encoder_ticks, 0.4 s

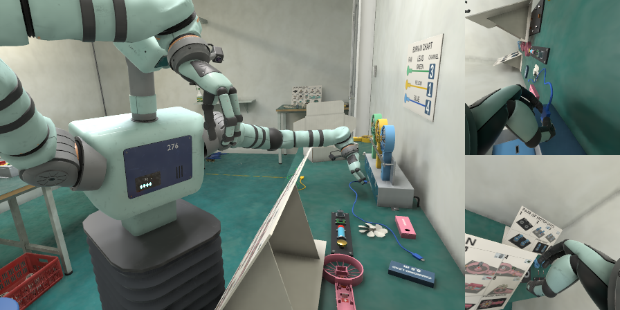R joints 144 57 -88 110 -114 106 -123, 431 -53 399, 0 0 -100, 99 -15 0, 35, tips 12 15 104, 18 63 106, 4 63 105. L joints -13 69 34 57 143 -91 -100, 327 708 60, 49 25 -83, -46 89 0, 5, tips 15 -26 91, 15 -48 92, 6 -38 53. Torso joints 208. Base. Camera 759 -317 485, -73 63 -27, 67 74 -7
3681,2695,1047,3304,749,3257,643,35,12,15,104,18,63,106,4,63,105,1900,2838,2435,2699,3677,1013,912,5,15,-26,91,15,-48,92,6,-38,53,208,0,0,2048

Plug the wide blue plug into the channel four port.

3681,2695,1047,3304,749,3257,643,35,12,15,104,18,62,106,4,63,105,1966,2822,2393,2637,3643,1013,870,0,18,-47,78,19,-31,80,6,-38,52,208,0,0,2048
